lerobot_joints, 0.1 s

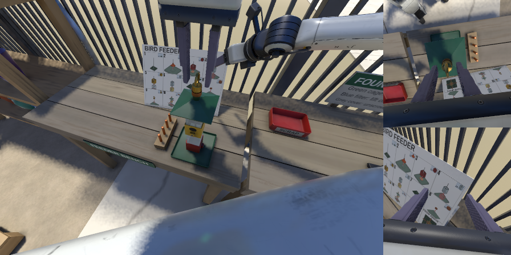R joints 118 56 -123 109 -125 43 65, 636 -257 262, 78 11 -62, 14 -99 0, 88. L joints 114 -7 -83 65 -71 103 -135, 423 -91 350, 1 0 -100, 50 87 0, 44. Torso joints 402. Base. Head -12 54. Camera 142 -16 542, 58 -12 -81, -21 -98 0
{"right_j1.pos": 118.0, "right_j2.pos": 55.9, "right_j3.pos": -122.5, "right_j4.pos": 108.7, "right_j5.pos": -124.6, "right_j6.pos": 42.6, "right_j7.pos": 64.5, "right_grip.pos": 69, "left_j1.pos": 113.6, "left_j2.pos": -6.6, "left_j3.pos": -82.6, "left_j4.pos": 64.6, "left_j5.pos": -70.6, "left_j6.pos": 103.4, "left_j7.pos": -134.9, "left_grip.pos": 34, "t1.pos": 401.8, "forward.pos": 0.0, "left.pos": 0.0, "turn_left.pos": 0.0, "pan.pos": -12.2, "tilt.pos": 53.7}

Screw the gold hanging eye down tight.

{"right_j1.pos": 118.0, "right_j2.pos": 55.9, "right_j3.pos": -122.5, "right_j4.pos": 108.7, "right_j5.pos": -124.6, "right_j6.pos": 42.6, "right_j7.pos": 64.5, "right_grip.pos": 69, "left_j1.pos": 113.9, "left_j2.pos": -6.6, "left_j3.pos": -83.1, "left_j4.pos": 64.6, "left_j5.pos": -70.1, "left_j6.pos": 103.1, "left_j7.pos": -129.0, "left_grip.pos": 34, "t1.pos": 401.8, "forward.pos": 0.0, "left.pos": 0.0, "turn_left.pos": 0.0, "pan.pos": -12.2, "tilt.pos": 53.7}
